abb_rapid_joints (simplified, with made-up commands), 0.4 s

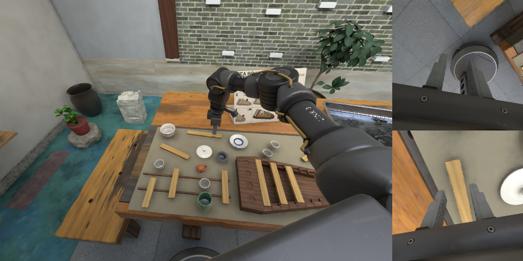R joints 86 22 -108 52 -72 9 60, 645 -305 67, 0 0 -100, -88 47 0, 38. L joints 136 63 -133 125 -78 16 -20, 400 430 260, 0 0 -100, 24 -97 0, 32. Torso joints 747. Base. Head -19 46. Camera 126 -26 663, 66 -22 -72, -32 -95 0
T_ROB_R: MoveAbsJ [86.1,22.1,-108.2,52.1,-72.1,9.0,60.1], v10, fine, tool0;
T_ROB_R: g_MoveTo 37.9;
T_ROB_L: MoveAbsJ [136.1,62.5,-132.6,124.9,-78.5,16.0,-19.5], v10, fine, tool0;
T_ROB_L: g_MoveTo 31.8;
Set_torso [746.9];
Set_base [0.0,0.0,0.0];
Set_head [-18.5,46.3];

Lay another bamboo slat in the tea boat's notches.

T_ROB_R: MoveAbsJ [84.8,20.5,-108.8,49.4,-71.0,9.4,59.3], v30, fine, tool0;
T_ROB_L: MoveAbsJ [136.1,62.5,-132.6,124.8,-78.5,16.0,-19.6], v10, fine, tool0;
Set_head [-18.6,46.3];
